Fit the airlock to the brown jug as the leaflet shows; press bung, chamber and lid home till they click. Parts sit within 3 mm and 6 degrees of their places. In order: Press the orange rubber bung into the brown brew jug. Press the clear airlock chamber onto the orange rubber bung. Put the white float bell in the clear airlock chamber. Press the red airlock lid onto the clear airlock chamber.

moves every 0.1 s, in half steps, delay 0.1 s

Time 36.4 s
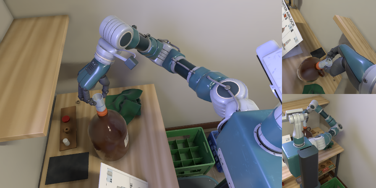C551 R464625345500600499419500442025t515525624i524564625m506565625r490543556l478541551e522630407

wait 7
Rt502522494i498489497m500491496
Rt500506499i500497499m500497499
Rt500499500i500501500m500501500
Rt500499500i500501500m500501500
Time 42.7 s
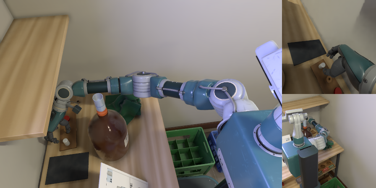C551 R410697348505599490431496428044t515517624i524576625m506577625r490541566l478540559e503650381

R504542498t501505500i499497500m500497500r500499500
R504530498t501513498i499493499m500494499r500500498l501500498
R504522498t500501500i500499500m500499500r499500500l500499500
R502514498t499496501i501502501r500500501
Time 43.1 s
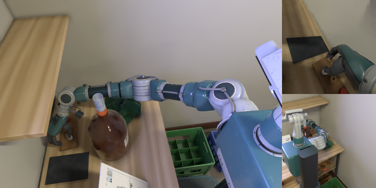C551 R410705348505599490431497428028t516527623i523569625m506571624r490540564l479540558e503653379

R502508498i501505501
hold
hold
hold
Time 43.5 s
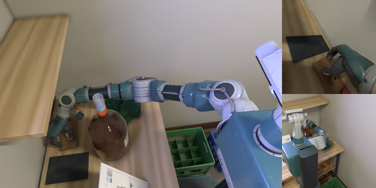C551 R410707348505599490431497428038t515521625i524574626m506573625r490540566l478539559e503654378

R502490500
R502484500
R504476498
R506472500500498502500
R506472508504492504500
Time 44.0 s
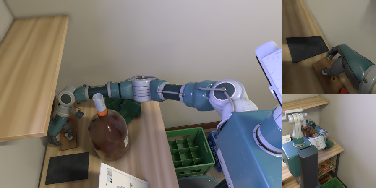C551 R410704348505599490431497428038t515520625i524574626m506573625r490540566l478539559e504653379

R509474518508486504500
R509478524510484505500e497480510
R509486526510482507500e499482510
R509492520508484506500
